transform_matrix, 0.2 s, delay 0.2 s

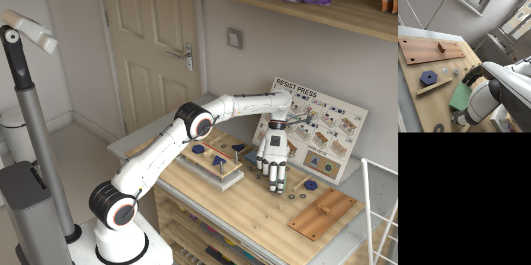R 694 -48 30, 0 0 -100, -77 -64 0, 96, tips 21 8 176, 34 125 178, 9 125 178, -14 57 94, -30 55 85. Base. Camera -289 -1033 1185, 45 69 -56, 82 -58 -5
matrix: 0.644 -0.765 0.005 0.694 -0.765 -0.644 -0.003 -0.048 0.005 -0.002 -1.000 0.030; gripper: 0.096; thumb: 0.021 0.008 0.176; index: 0.034 0.125 0.178; middle: 0.009 0.125 0.178; ring: -0.014 0.057 0.094; little: -0.030 0.055 0.085
base: 0.000 0.000 0.000

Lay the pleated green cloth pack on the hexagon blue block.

matrix: 0.644 -0.765 0.006 0.694 -0.765 -0.644 -0.001 -0.048 0.005 -0.004 -1.000 0.030; gripper: 0.076; thumb: 0.021 0.018 0.176; index: 0.034 0.116 0.178; middle: 0.009 0.117 0.178
